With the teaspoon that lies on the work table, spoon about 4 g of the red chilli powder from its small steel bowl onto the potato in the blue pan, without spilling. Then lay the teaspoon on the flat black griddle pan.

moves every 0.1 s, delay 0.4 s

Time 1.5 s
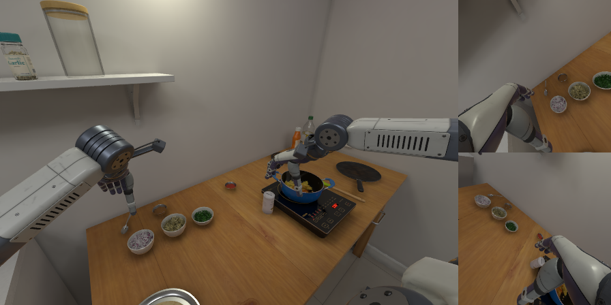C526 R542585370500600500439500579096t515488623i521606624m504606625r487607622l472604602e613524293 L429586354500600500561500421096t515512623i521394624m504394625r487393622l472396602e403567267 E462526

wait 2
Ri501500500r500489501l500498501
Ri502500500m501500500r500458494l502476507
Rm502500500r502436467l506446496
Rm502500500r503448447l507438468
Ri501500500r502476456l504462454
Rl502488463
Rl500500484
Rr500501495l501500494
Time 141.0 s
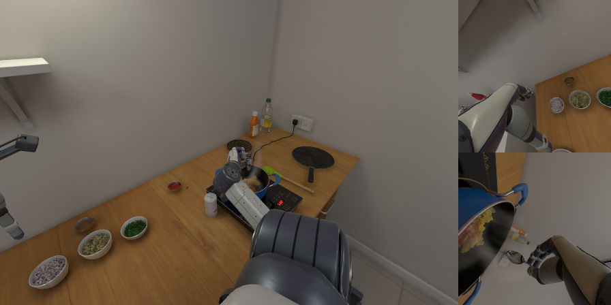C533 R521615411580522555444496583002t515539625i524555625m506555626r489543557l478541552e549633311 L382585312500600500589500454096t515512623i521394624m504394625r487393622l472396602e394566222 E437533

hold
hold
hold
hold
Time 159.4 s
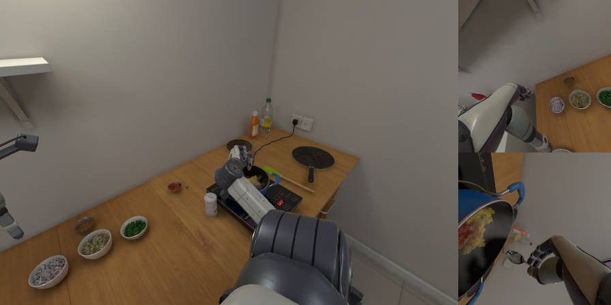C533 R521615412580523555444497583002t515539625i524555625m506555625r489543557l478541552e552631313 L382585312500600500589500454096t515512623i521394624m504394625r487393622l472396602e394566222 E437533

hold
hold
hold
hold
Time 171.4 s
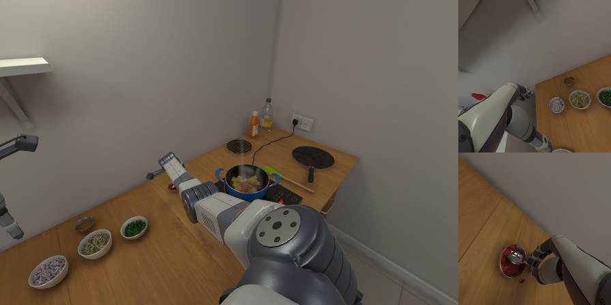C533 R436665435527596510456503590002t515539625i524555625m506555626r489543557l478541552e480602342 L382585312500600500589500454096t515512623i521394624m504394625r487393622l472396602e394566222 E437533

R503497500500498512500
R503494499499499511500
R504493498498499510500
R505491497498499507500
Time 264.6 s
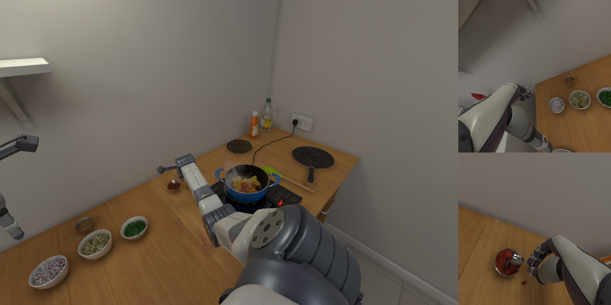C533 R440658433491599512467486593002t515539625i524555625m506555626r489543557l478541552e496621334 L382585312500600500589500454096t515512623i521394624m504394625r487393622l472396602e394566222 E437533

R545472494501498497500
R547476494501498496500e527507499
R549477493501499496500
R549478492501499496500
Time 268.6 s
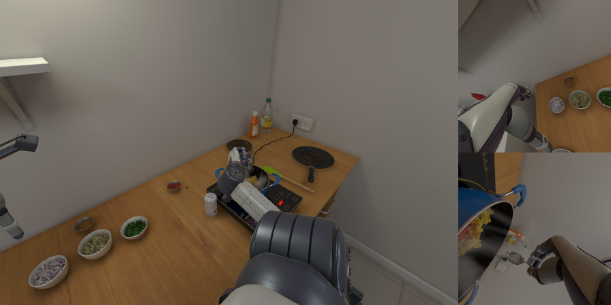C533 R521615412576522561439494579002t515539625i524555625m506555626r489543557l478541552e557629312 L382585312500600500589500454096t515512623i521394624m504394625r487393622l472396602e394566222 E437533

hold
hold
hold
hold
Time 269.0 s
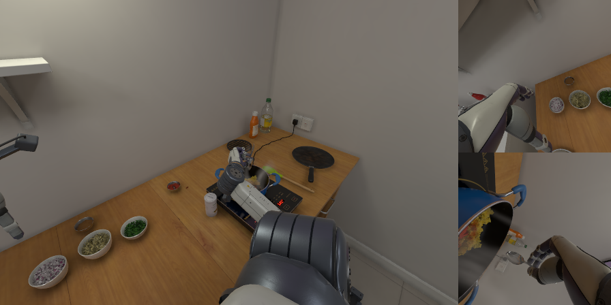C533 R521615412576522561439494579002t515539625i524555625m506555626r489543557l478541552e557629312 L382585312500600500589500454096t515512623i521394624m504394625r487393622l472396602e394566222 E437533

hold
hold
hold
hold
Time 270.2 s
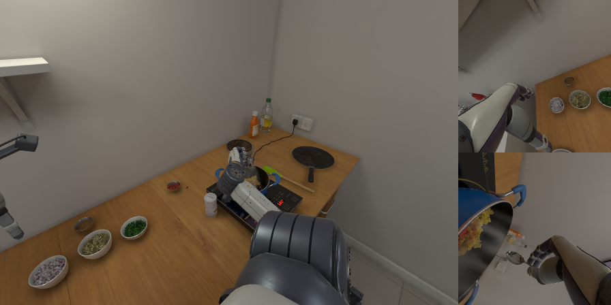C533 R521615412576522561439494579002t515539625i524555625m506555626r489543557l478541552e557629312 L382585312500600500589500454096t515512623i521394624m504394625r487393622l472396602e394566222 E437533

hold
hold
hold
hold
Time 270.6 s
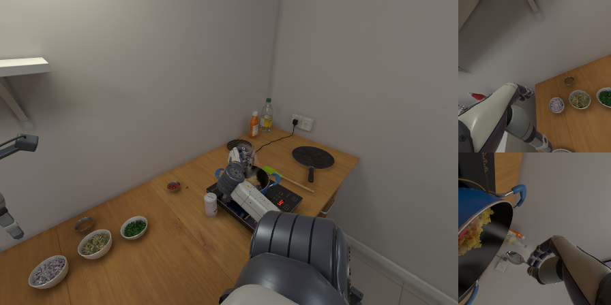C533 R521615412576522561439494579002t515539625i524555625m506555626r489543557l478541552e557629312 L382585312500600500589500454096t515512623i521394624m504394625r487393622l472396602e394566222 E437533

hold
hold
hold
hold
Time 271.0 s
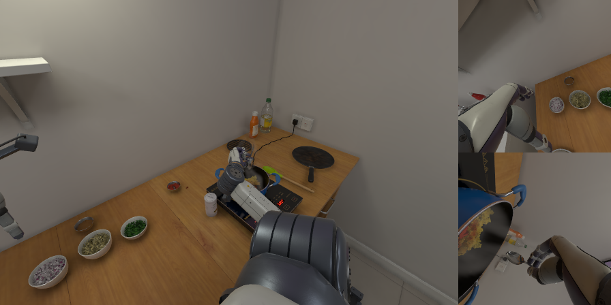C533 R521615412576522561439494579002t515539625i524555625m506555626r489543557l478541552e557629312 L382585312500600500589500454096t515512623i521394624m504394625r487393622l472396602e394566222 E437533

hold
hold
hold
hold
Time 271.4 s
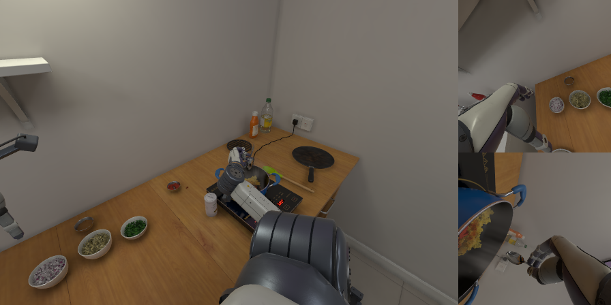C533 R521615412576522561439494579002t515539625i524555625m506555626r489543557l478541552e557629312 L382585312500600500589500454096t515512623i521394624m504394625r487393622l472396602e394566222 E437533

hold
hold
hold
hold
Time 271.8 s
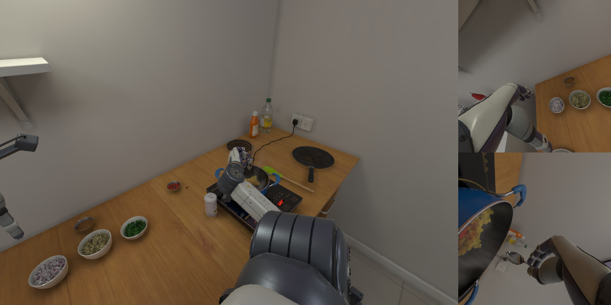C533 R521615412576522561439494579002t515539625i524555625m506555626r489543557l478541552e557629312 L382585312500600500589500454096t515512623i521394624m504394625r487393622l472396602e394566222 E437533

hold
hold
hold
hold
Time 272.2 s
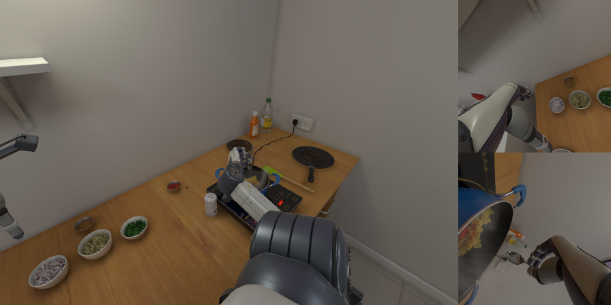C533 R521615412576522561439494579002t515539625i524555625m506555626r489543557l478541552e557629312 L382585312500600500589500454096t515512623i521394624m504394625r487393622l472396602e394566222 E437533

hold
hold
hold
hold
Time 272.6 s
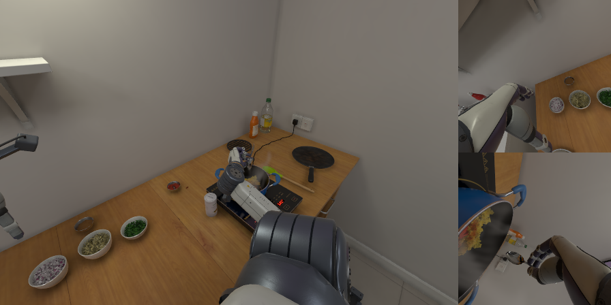C533 R521615412576522561439494579002t515539625i524555625m506555626r489543557l478541552e557629312 L382585312500600500589500454096t515512623i521394624m504394625r487393622l472396602e394566222 E437533

hold
hold
hold
hold
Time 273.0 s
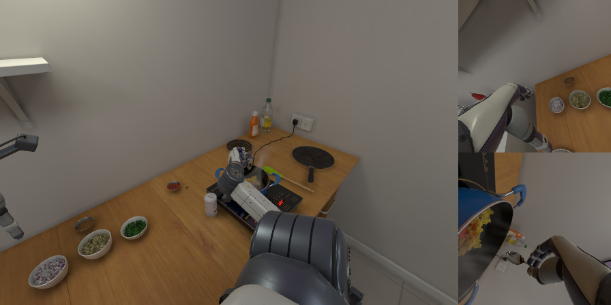C533 R521615412576522561439494579002t515539625i524555625m506555626r489543557l478541552e557629312 L382585312500600500589500454096t515512623i521394624m504394625r487393622l472396602e394566222 E437533

hold
hold
hold
hold
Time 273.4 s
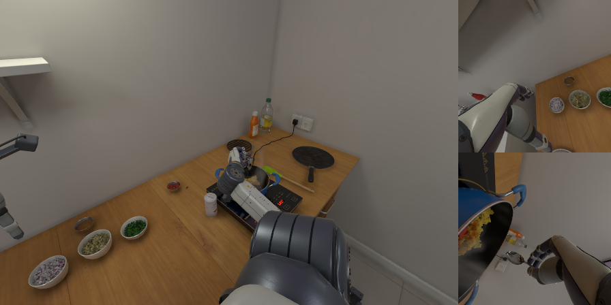C533 R521615412576522561439494579002t515539625i524555625m506555626r489543557l478541552e557629312 L382585312500600500589500454096t515512623i521394624m504394625r487393622l472396602e394566222 E437533

hold
hold
hold
hold
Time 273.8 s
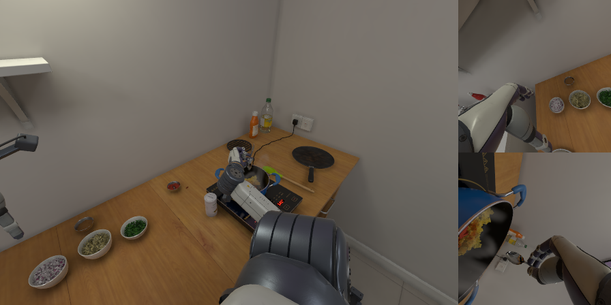C533 R521615412576522561439494579002t515539625i524555625m506555626r489543557l478541552e557629312 L382585312500600500589500454096t515512623i521394624m504394625r487393622l472396602e394566222 E437533

hold
hold
hold
hold
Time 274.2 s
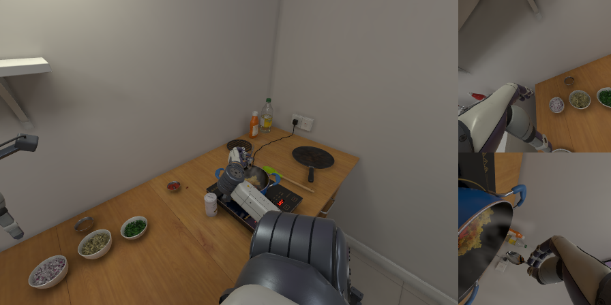C533 R521615412576522561439494579002t515539625i524555625m506555626r489543557l478541552e557629312 L382585312500600500589500454096t515512623i521394624m504394625r487393622l472396602e394566222 E437533

hold
hold
hold
hold
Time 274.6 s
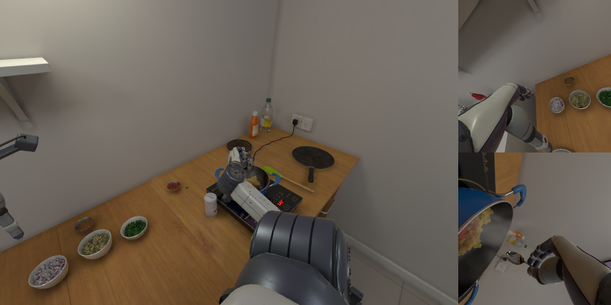C533 R521615412576522561439494579002t515539625i524555625m506555626r489543557l478541552e557629312 L382585312500600500589500454096t515512623i521394624m504394625r487393622l472396602e394566222 E437533

hold
hold
hold
hold
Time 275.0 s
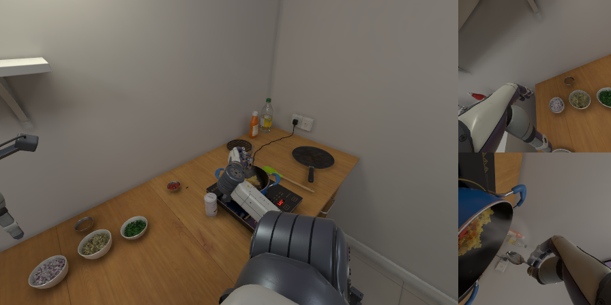C533 R521615412576522561439494579002t515539625i524555625m506555626r489543557l478541552e557629312 L382585312500600500589500454096t515512623i521394624m504394625r487393622l472396602e394566222 E437533

hold
hold
hold
R501499504498502507500
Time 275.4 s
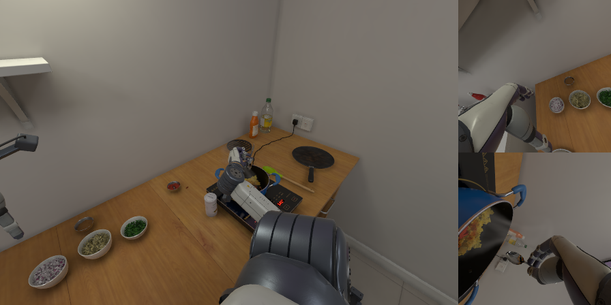C533 R521615412576522561439494579002t515539625i524555625m506555626r489543557l478541552e557629312 L382585312500600500589500454096t515512623i521394624m504394625r487393622l472396602e394566222 E437533

R502498509496503514500
R503497512494504517500
R503497513494504517500
R503497513495504517500
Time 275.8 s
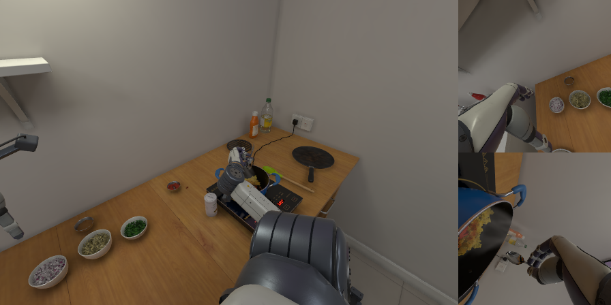C533 R521615412576523560439494579002t515539625i524555625m506555626r489543557l478541552e556629313 L382585312500600500589500454096t515512623i521394624m504394625r487393622l472396602e394566222 E437533

R504497512495504517500
R504497512495503517500
R504497512495503517500
R504498512494504517500
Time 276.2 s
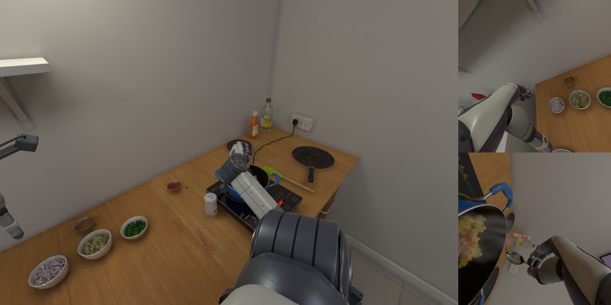C533 R522615417571546553447486583002t515539625i524555625m506555626r489543557l478541552e550630317 L382585312500600500589500454096t515512623i521394624m504394625r487393622l472396602e394566222 E437533

R504498512494504518500
R504498512495504517500
R504498512495504517500
R504498512495504517500
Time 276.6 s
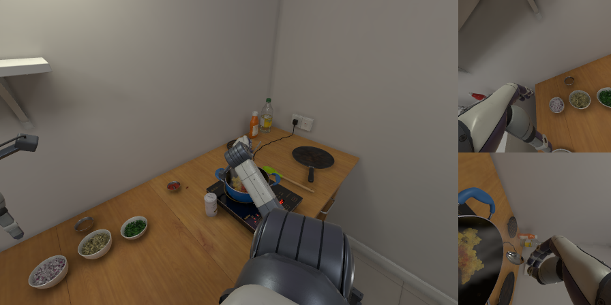C533 R524615421560566546455480587002t515539625i524555625m506555626r489543557l478541552e544630322 L382585312500600500589500454096t515512623i521394624m504394625r487393622l472396602e394566222 E437533

R505498512495504517500
R505498512495504517500
R505499512495504517500
R505499513495504517500
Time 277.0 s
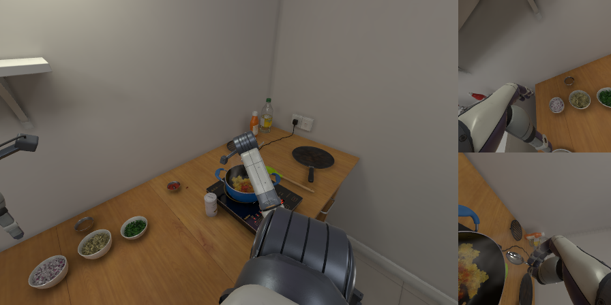C533 R525615426543582537466477591002t515539625i524555625m506555626r489543557l478541552e538628327 L382585312500600500589500454096t515512623i521394624m504394625r487393622l472396602e394566222 E437533

R505499513495504517500
R505499512495504517500
R505499512495504517500
R505499512495504517500
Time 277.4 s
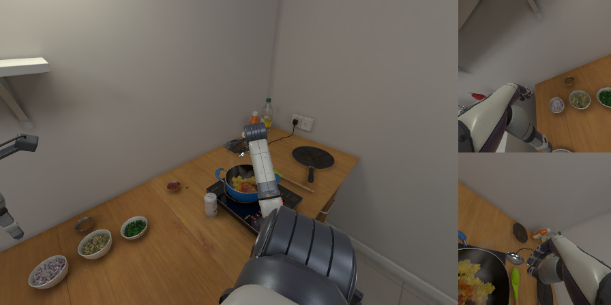C533 R526614431523593528478477595002t515539625i524555625m506555626r489543557l478541552e533625333 L382585312500600500589500454096t515512623i521394624m504394625r487393622l472396602e394566222 E437533

R505499512495503517500
R505499511495503516500
R504500510495503514500
R503500506497502509500
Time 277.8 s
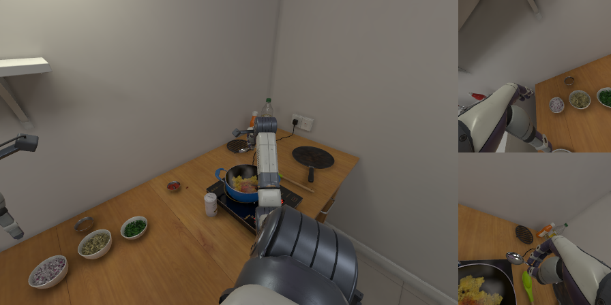C533 R527614436500598520489480597002t515539625i524555625m506555626r489543557l478541552e529620339 L382585312500600500589500454096t515512623i521394624m504394625r487393622l472396602e394566222 E437533

R501500502
R500500500500501500500
hold
hold
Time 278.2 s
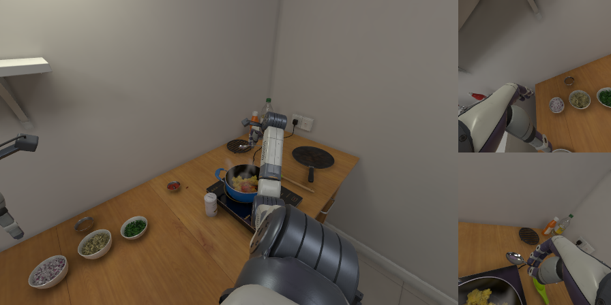C533 R528614440479597514497485599002t515539625i524555625m506555626r489543557l478541552e528616343 L382585312500600500589500454096t515512623i521394624m504394625r487393622l472396602e394566222 E437533

hold
hold
B499497499
B497489497
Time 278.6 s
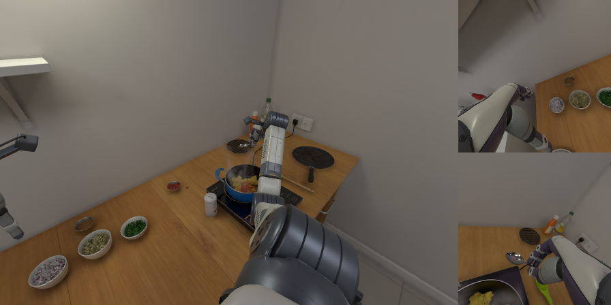C533 R528614440478597514498486599002t515539625i524555625m506555626r489543557l478541552e528616343 L382585312500600500589500454096t515512623i521394624m504394625r487393622l472396602e394566222 E437533

B494480494
B490470492
L504499504 B487461489
B485454487
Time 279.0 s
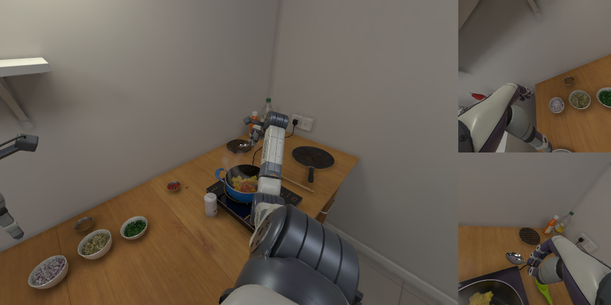C533 R529614441478597514498485599002t515539625i524555625m506555626r489543557l478541552e529616344 L382585312500600500589500454096t515512623i521394624m504394625r487393622l472396602e396566224 E437533

B483447485
B482442484
B482437483
B483434482
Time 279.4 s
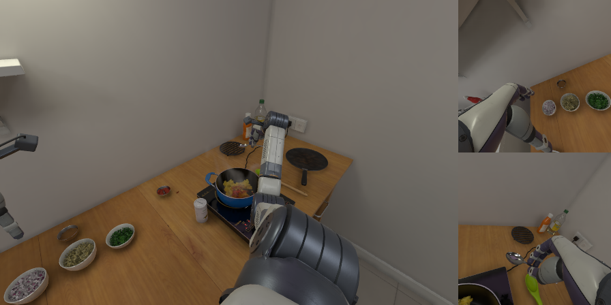C533 R534611445478597514498485599002t515539625i524555625m506555626r489543557l478541552e537613349 L388582316500600500589500453096t515512623i521394624m504394625r487393622l472396602e402563230 E437533

B483432482
B483433482
B484435482
B486438483
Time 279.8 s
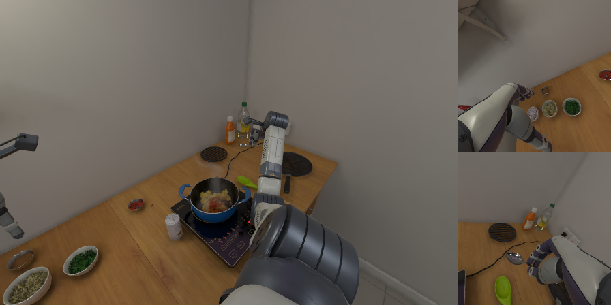C533 R537610447478597514499485599002t515539625i524555625m506555626r489543557l478541552e539612353 L389581320500600500588500453096t515512623i521394624m504394625r487393622l472396602e404562234 E437533

L499500499 B489443485
B491450486
B492456488
B494464490
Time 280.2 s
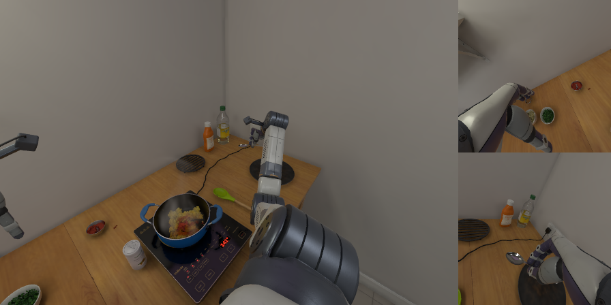C533 R534614446478597514498486599002t515539625i524555625m506555626r489543557l478541552e536616351 L388584318500600500588500453096t515512623i521394624m504394625r487393622l472396602e402566231 E437533

B496474493
B497484495
B499494498
hold
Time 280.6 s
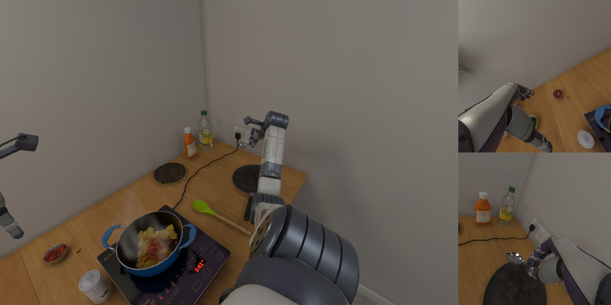C533 R531614444478597513497486599002t515539625i524555625m506555626r489543557l478541552e532616348 L385584315500600500589500454096t515512623i521394624m504394625r487393622l472396602e399565227 E437533

hold
hold
R501501501
hold
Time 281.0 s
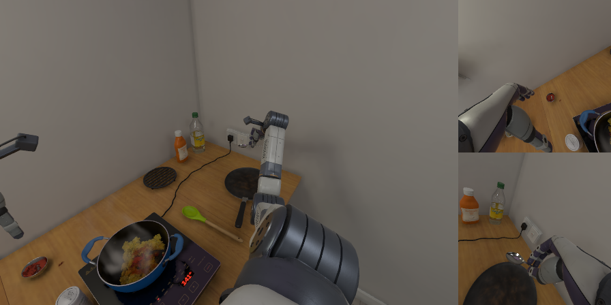C533 R527617440478597513497486599002t515539625i524555625m506555626r489543557l478541552e527618343 L382587310500600500589500455096t515512623i521394624m504394625r487393622l472396602e395568221 E437533

hold
hold
hold
hold
